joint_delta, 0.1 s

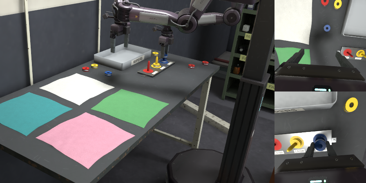R joints 3 -1 -12 78 5 -81 8, 456 -144 57, 0 0 -100, -1 -100 0, 39. L joints 22 -4 23 76 -65 -103 44, 523 267 184, 0 0 -100, 0 -100 0, 110. Torso joints 942. Base. Camera -303 1568 671, 43 -80 -43, -86 -51 8

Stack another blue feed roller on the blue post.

R504500499487500509501492 B500500500
